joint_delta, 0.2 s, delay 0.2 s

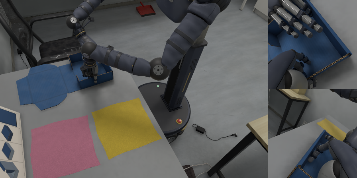R joints 48 30 -70 65 111 -73 -88, 458 -96 838, -21 17 -96, -29 93 23, 96, tips 15 -12 122, 21 66 125, 4 154 102, -18 145 98, -38 123 85. L joints 39 15 -50 76 46 -84 -41, 511 85 837, -5 40 -91, -13 91 41, 11, tips 13 -45 122, 14 -99 124, 6 -44 74, -10 -40 66, -22 -39 60. Torso joints 797. Base. Camera 621 798 1633, -27 -58 -77, -93 36 6

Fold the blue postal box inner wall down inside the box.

R496503499505499499501500t500501500i500499500m500500500r500500500l500500500 L502492487478487497501497t502493497i502495499m500500500r500500500l501500499 T499 B500500500
